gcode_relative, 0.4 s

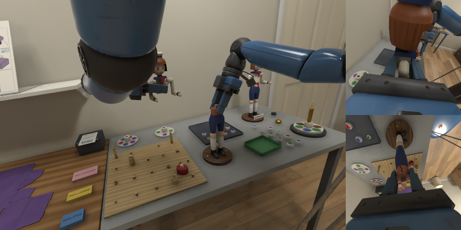R 460 -148 949, 12 42 -90, -96 27 0, 33. L 577 12 1048, -12 -95 -27, -99 13 0, 34. Base. Camera 56 286 1173, 80 -47 -37, -54 -83 -11

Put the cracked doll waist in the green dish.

T1 G91 G1 X-0.1 Y-0.8 Z4.6 A0.0 B0.0 C0.0 S23.0
T2 G91 G1 X0.0 Y0.0 Z0.0 A0.0 B0.0 C0.0 S24.0
